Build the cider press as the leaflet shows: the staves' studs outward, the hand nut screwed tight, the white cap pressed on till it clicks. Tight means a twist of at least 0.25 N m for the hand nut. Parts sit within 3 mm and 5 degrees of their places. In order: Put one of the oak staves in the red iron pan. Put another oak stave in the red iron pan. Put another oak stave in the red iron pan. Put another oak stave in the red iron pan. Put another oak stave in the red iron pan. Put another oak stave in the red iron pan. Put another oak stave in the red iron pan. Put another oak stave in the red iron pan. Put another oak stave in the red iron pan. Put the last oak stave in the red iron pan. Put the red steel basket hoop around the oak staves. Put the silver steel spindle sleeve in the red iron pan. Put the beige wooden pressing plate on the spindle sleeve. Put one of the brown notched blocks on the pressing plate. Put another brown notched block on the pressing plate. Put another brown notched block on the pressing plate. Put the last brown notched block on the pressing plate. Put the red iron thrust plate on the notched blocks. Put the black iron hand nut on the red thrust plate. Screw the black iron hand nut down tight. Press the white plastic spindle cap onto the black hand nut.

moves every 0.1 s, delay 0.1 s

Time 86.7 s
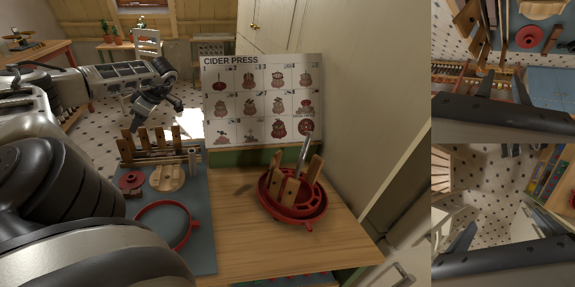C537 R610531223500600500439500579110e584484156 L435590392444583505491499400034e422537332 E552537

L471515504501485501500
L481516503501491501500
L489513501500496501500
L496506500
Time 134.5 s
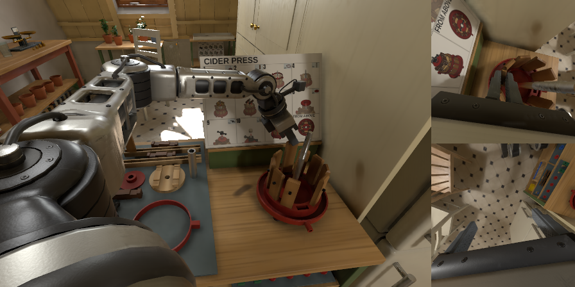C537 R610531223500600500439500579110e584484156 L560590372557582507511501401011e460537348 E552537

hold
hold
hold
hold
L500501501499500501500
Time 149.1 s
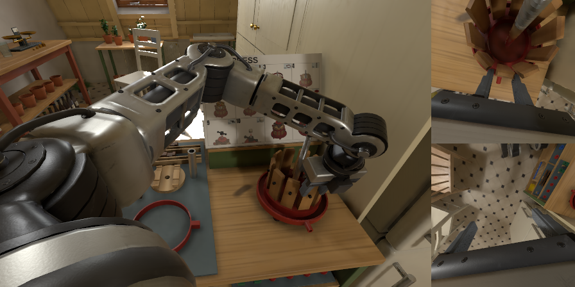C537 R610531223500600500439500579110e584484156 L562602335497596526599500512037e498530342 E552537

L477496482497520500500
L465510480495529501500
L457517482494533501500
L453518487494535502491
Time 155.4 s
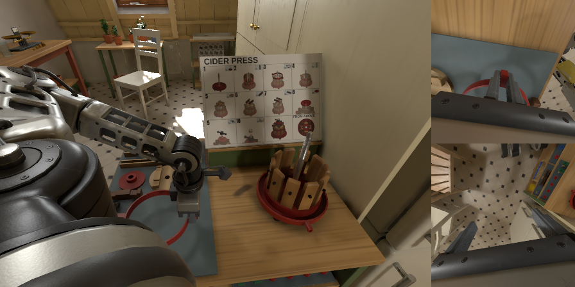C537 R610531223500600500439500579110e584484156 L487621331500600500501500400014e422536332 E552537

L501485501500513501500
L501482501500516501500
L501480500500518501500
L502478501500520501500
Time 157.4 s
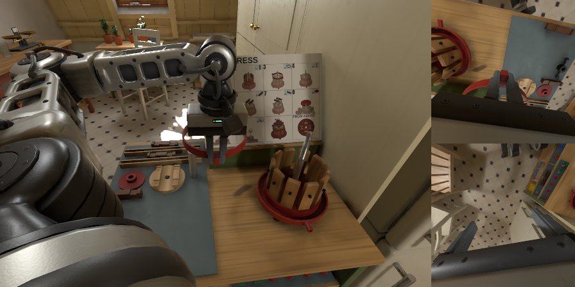C537 R610531223500600500439500579110e584484156 L503577338499600499400499500014e431533338 E552537

L517483507502522500500e516492508
L518484508501521499500e514490507
L518485508501521499500
L518486508501522500500
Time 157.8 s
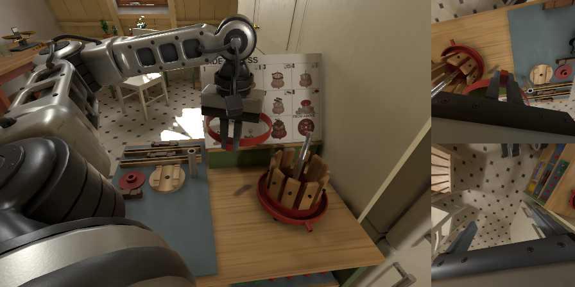C537 R610531223500600500439500579110e584484156 L511570341500600500406500534014e439529342 E552537

L519486508501522500500
L519486508501521499500
L519487508501521499500
L519488508501521499500
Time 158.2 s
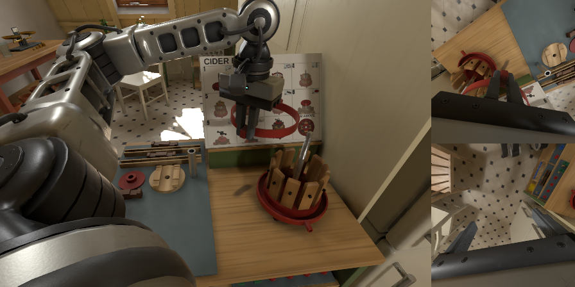C537 R610531223500600500439500579110e584484156 L519564344500600499423500563014e448526345 E552537

L520489508501521499500
L521491508501522499500
L521493509501522499500
L521496509501521499500
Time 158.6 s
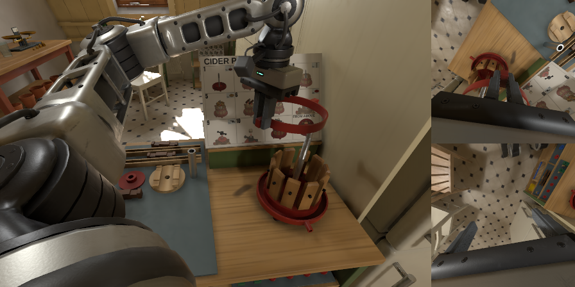C537 R610531223501600500439500579110e584484156 L529560348500600499449501586014e458524347 E552537

L520502508501521499500
L516510507501521498500
L512517505501520498500e504505501
L506522502501512499500e500506501
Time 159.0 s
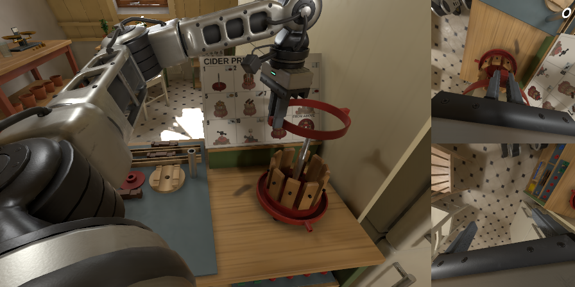C537 R610531223500600500439500579110e584484156 L536563351500600499479501598014e466524348 E552537

L502524501501504499500e495506500
L500525500
L500524500
L500524500
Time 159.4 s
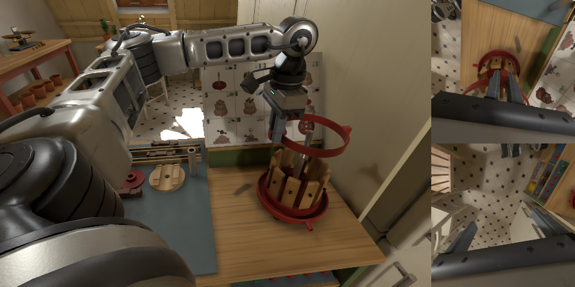C537 R610530223500600500439500579110e584484156 L537574351500600500487500599014e466526348 E552537

L500523500
L501520500
L500518499
L500515499
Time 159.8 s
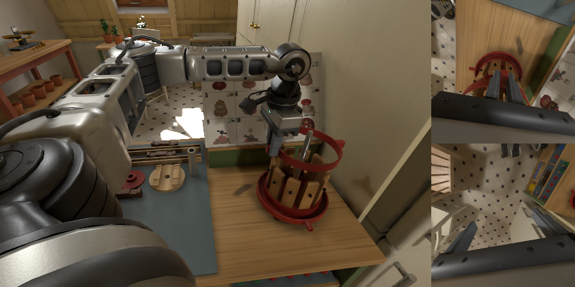C537 R610530223500600500439500579110e584484156 L538584352500600500487500599014e466530348 E552537

L500512500
L500509500
L500507500500500498500
L500503500
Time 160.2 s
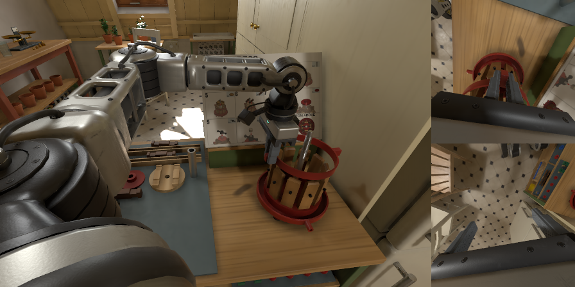C537 R610530223500600500439500579110e584484156 L537590351500600500487500599014e465532348 E552537

L500500500500500498500
hold
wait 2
L501499500
L501500501500500498500
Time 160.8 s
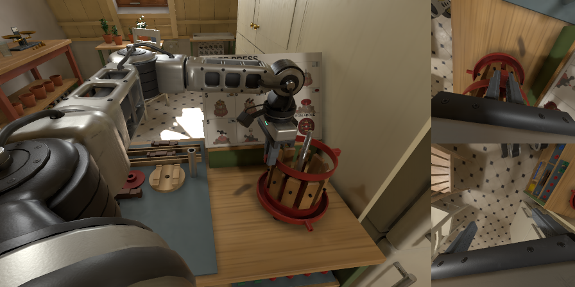C537 R610530223500600500439500579110e584484156 L537591351501600499487501599014e465533348 E552537

L501502501501500498500
L501503501501500498500
L502503501
L501503501
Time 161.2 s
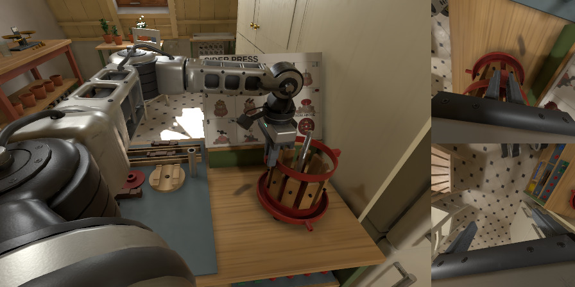C537 R610530223500600500439500579110e584484156 L538592352502600500487500599014e465533348 E552537

L501503500
L500503500
L500504500
L500504500
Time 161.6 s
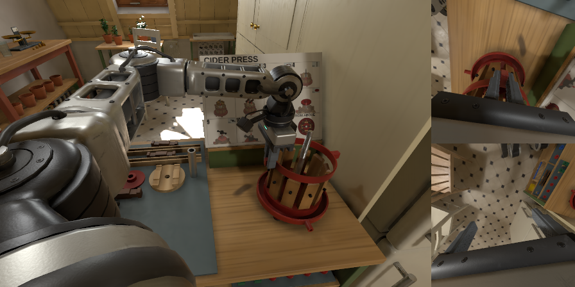C537 R610530223500600500439500579110e584484156 L538594352502600500487500599014e465534348 E552537

L500504500
L501504500
L501504500
L500503499
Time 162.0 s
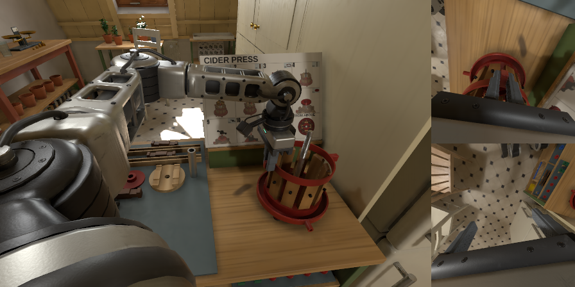C537 R610530223500600500439500579110e584484156 L538597352502600500487500599014e465535348 E552537

L500504499
L500504500
L500504500
L500504500
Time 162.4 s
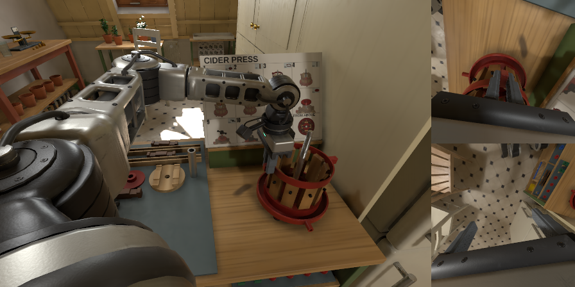C537 R610530223500600500439500579110e584484156 L538599352502600500487500599014e465536348 E552537

L500504500
L501504500
L501504500
L500503500
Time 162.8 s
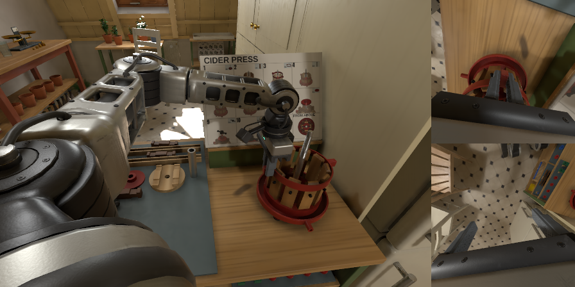C537 R610530223500600500439500579110e584484156 L538601352502600500487500599014e465536348 E552537

L500503500
L500504500
L500504500
L500504500
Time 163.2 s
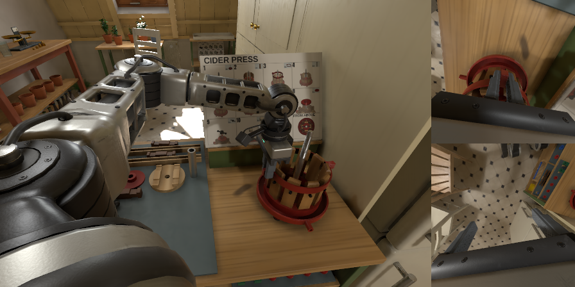C537 R610530223500600500439500579110e584484156 L538604352502600500487500599014e465537348 E552537

L501504500
hold
hold
hold
L500501500500500500514
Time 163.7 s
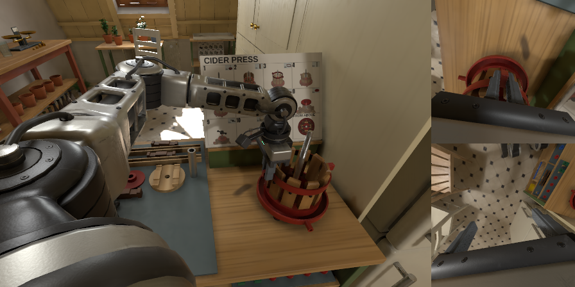C537 R610530223500600500439500579110e584484156 L538605352502600500487500599014e466538348 E552537

hold
hold
hold
L499498500
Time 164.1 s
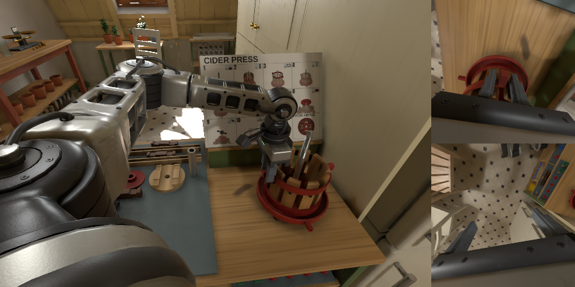C537 R610530223500600500439500579110e584484156 L538605352502600500487500599028e466538348 E552537

L499487500
L498476501500499499500
L487476505501492494500e475488498
L474482510503485488500e451492492
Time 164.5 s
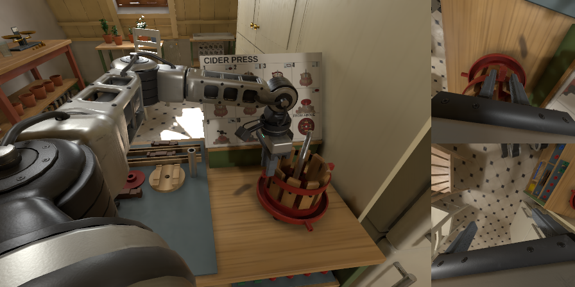C537 R610530223500600500439500579110e583484156 L537598353504600501485500599028e464536348 E552537

L463491514505480485500
L458498516506477484522
L456501518508476484500
L455501519509476484500
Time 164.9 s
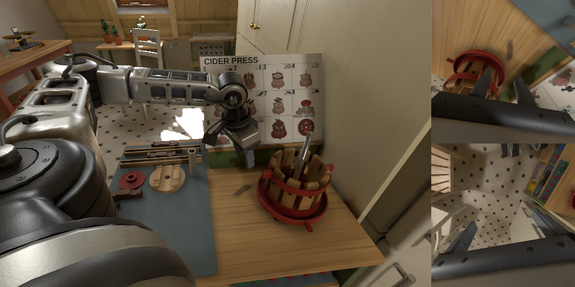C537 R610531223500600500439500579110e584484156 L520596359525596514454499589050e439535342 E552537

L454501519511477485500
L453501520512477487500
L454501519513477488500e463497462
L456501518513478489500e471501465
